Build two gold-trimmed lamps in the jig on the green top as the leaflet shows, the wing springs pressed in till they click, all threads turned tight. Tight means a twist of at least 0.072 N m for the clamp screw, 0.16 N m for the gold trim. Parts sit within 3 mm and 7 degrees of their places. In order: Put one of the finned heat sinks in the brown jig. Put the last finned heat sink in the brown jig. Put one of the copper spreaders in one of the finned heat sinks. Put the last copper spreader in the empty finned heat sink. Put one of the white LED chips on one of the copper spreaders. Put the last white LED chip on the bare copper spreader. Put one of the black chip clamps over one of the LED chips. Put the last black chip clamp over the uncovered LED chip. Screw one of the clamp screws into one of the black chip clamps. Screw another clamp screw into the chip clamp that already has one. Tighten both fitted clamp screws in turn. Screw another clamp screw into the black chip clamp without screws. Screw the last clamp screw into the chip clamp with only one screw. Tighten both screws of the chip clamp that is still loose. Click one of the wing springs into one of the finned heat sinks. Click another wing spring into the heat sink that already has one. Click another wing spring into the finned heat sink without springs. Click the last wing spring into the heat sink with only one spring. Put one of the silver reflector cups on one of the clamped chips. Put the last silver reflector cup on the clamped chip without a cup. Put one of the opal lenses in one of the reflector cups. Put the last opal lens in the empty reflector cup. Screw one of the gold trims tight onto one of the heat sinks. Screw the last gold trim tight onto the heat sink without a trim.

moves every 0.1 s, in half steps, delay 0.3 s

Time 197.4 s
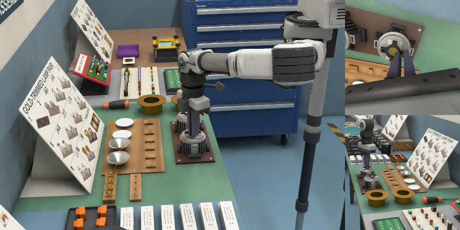C526 R512667561501600500519500402008e564589489

R498502501503624501500
R498502501503624501500
R498502501501624502500
R498502501501626502500e497520499
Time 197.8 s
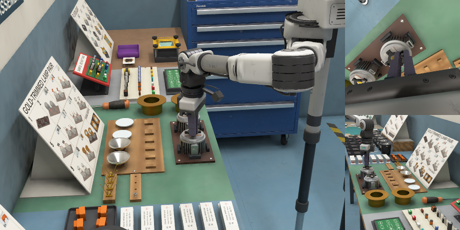C526 R512668561501600501444501417008e565592488

R498502501502626499500
R498502501502624499500
R500502500500624500500
R500502500501624502500
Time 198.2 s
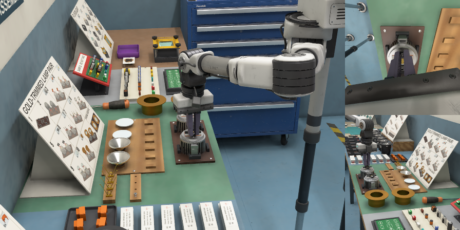C526 R512668561501600501400501504008e565595488

R498502501502624499500
R498502501502624499500e497518499
R500502500501624502500
R500504500501624502500
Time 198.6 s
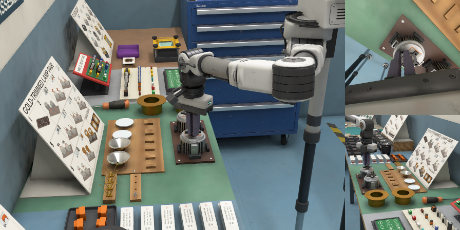C526 R512668561500600501432500573008e565597488

R500504500500622500500
R500504500500622500500
R500504500502616499510
R500504500500574500506
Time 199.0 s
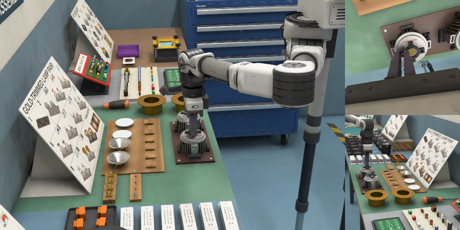C526 R512668561501600501516499599008e565599487

R500504500500528500500
hold
hold
hold
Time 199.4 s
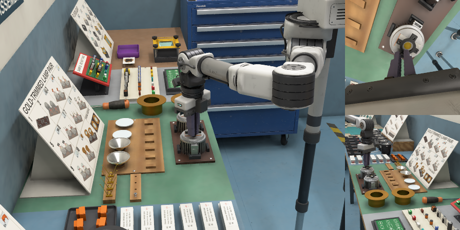C526 R512668561500600501573499569008e565600487

hold
hold
R500502500500452500500
R500502500499406498500e498504501
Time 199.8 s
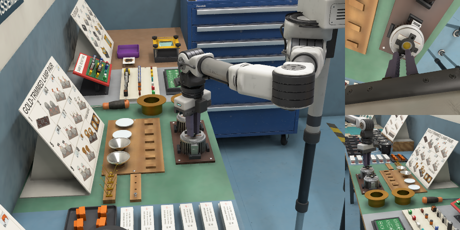C526 R512668561501600501573499568014e565600487

R500504500499386498500
R500504500497386499500
R499504498497386499500
R499504498499384498500
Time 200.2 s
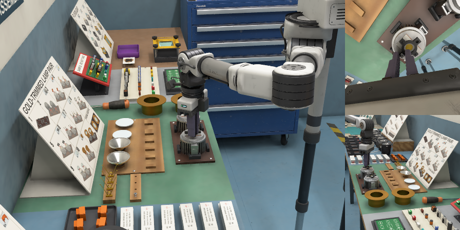C526 R512668561501600501529498596014e565600487

R498504496500384500500
R498504496497386499500
R499504498497386499500
R497504499497384499500
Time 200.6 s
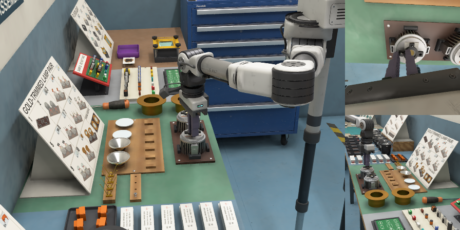C526 R512668561501600501440499580014e565598487

R499504498497384499500
R499504498499386498500e502496499
R499504498500386500500
R499504498497384499500
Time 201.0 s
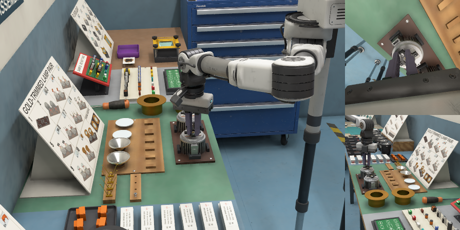C526 R512668561501600501400501509013e564595488

R499504498497386499500
R499504498497386499500
R499504498499386498500
R499504498499386498500e502494499
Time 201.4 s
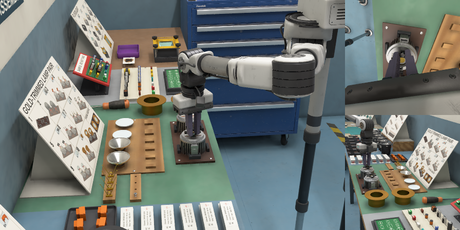C526 R512668561501600501420501440014e565593488

R499504498498386501500
R498504501498384501500
R498504501497384499500
R497504499497386499500
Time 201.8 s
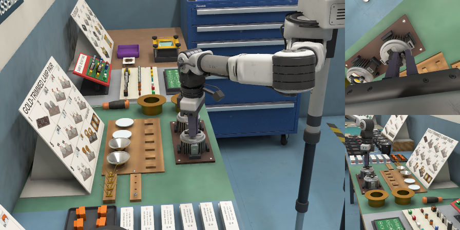C526 R512668561501600501490501400014e565591489

R499504498497386499500
R499504498499386498500
R499504498499386498500e499490503
R498504496497384499500
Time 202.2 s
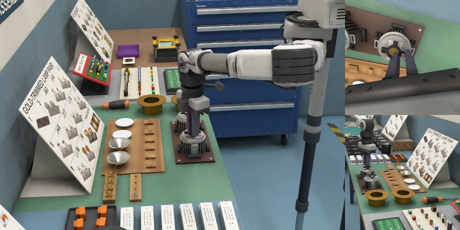C526 R512667561501600501567500426014e564587490

R499504498497384499500
R499504498497392499486
R499504498499432498500
R499504498499474498500
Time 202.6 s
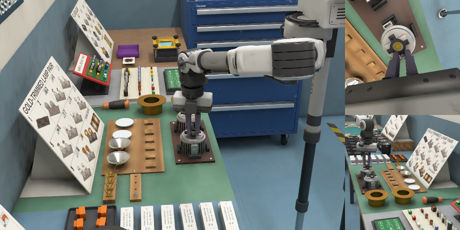C526 R512667561501600501600499500013e564584491

hold
hold
hold
hold
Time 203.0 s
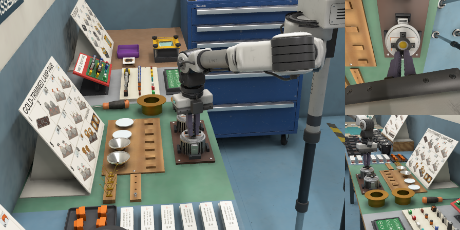C526 R512667561501600501595499531008e564582491

hold
R499504498500510500500
R499504498501550502500
R499504498501596502500e503522492
R499504498500620500500
R499504498500626500500
R499504498501626502500
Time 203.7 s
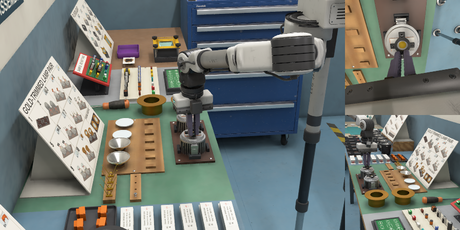C526 R512667561501600502600499508008e565584491

R497504499501626502500
R497504499501626502500
R497504499501626502500e501526493
R498504501503626501500
